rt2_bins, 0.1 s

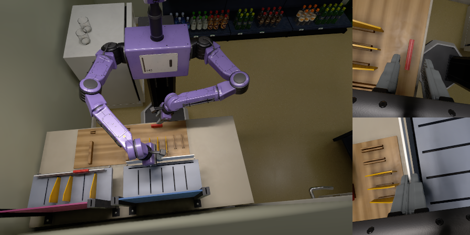R 621 -36 244, 0 42 -91, 100 1 0, 3. L 359 -31 136, 0 -42 -91, -100 -1 0, 37. Base. Camera 859 11 1205, -42 5 -90, 10 100 1

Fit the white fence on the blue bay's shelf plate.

0 129 128 126 128 128 128 255 128 128 128 128 128 128 155 128 128 128
